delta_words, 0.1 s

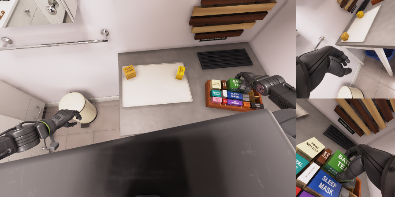R 498 618 365, 6 100 7, 14 -7 99, 52, tips 13 8 105, 20 73 106, 5 73 105, -9 35 47, -18 36 43. L -333 589 149, 4 99 9, -44 10 -89, 12, tips 13 -26 105, 20 -52 105, 6 -51 105, -9 -34 56, -18 -33 50. Base. Head -12 66. Camera 730, 0 91 41, 100 0 0

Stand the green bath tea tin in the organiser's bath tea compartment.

R left 4 down 1 near 3 close 15t501516499i499493500m501492499r500500500l500500500 L right 0 tipaway 0 close 1t500500500i500500500m500500499r500500500l500500500 B500500500 E500500
